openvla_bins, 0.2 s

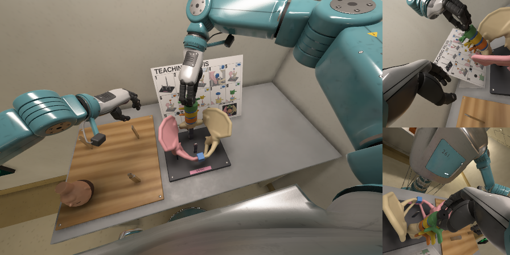R -1 -95 447, -1 61 79, -39 73 -57, 24, tips 16 27 124, 24 67 125, 6 66 125. L -207 -54 473, 2 28 96, -50 84 -23, 32, tips 15 -23 125, 23 -70 126, 7 -70 125. Base. Head -15 55. Camera 577, 0 -57 -82

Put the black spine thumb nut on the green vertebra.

128 128 128 129 150 159 26 128 128 128 128 128 128 128 128 128 128 128 128 128 128 128 84 128 128 128 128 128 128 128 128 128 128 128 128 128 128
